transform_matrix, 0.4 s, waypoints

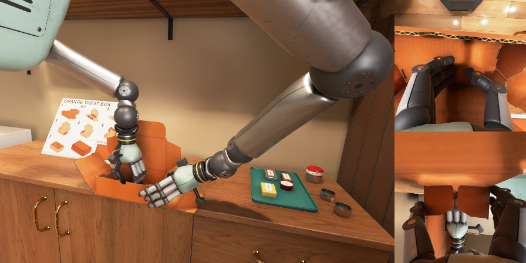R 463 -128 38, 13 86 -49, -99 9 -9, 124, tips 0 -80 142, 23 63 146, 0 61 146, -23 72 147. L 487 -6 20, 0 -1 -100, 7 100 -1, 21, tips 0 20 144, 23 -20 146, 0 -19 146, -23 -20 146. Base. Camera -112 -347 354, 96 17 -21, 19 -98 6
right matrix: 0.035 -0.991 0.129 0.463 -0.493 0.095 0.865 -0.128 -0.869 -0.094 -0.485 0.038; gripper: 0.124; thumb: 0.000 -0.080 0.142; index: 0.023 0.063 0.146; middle: 0.000 0.061 0.146; ring: -0.023 0.072 0.147
left matrix: -0.997 0.071 -0.001 0.487 0.072 0.997 -0.006 -0.006 0.000 -0.006 -1.000 0.020; gripper: 0.021; thumb: 0.000 0.020 0.144; index: 0.023 -0.020 0.146; middle: 0.000 -0.019 0.146; ring: -0.023 -0.020 0.146
base: 0.000 0.000 0.000

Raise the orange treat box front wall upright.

right matrix: 0.035 -0.991 0.130 0.464 -0.490 0.096 0.867 -0.128 -0.871 -0.094 -0.482 0.040; gripper: 0.108; thumb: 0.000 -0.077 0.144; index: 0.023 0.057 0.147; middle: 0.000 0.058 0.147; ring: -0.023 0.074 0.147
left matrix: -0.997 0.081 -0.002 0.484 0.081 0.997 0.003 -0.004 0.002 0.003 -1.000 0.013; gripper: 0.025; thumb: 0.000 0.021 0.144; index: 0.023 -0.021 0.146; middle: 0.000 -0.021 0.146; ring: -0.023 -0.022 0.147
base: 0.000 -0.001 0.000
